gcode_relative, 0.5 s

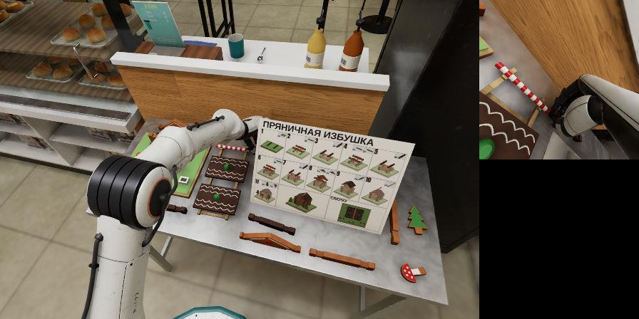R 754 -308 26, -10 -34 -93, 96 -29 0, 11, tips 21 51 176, 34 84 178, 9 84 177, -14 57 90, -30 57 81. Base. Camera 95 -279 837, 60 5 -80, -3 -100 -9

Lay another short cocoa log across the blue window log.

G91 G1 X23.0 Y-1.9 Z0.0 A0.0 B0.0 C0.0 S0.0
M100 (thumb) -0.1 -2.5 1.1
M100 (ring) -0.8 1.0 -6.6
M100 (little) -0.4 1.8 -5.0
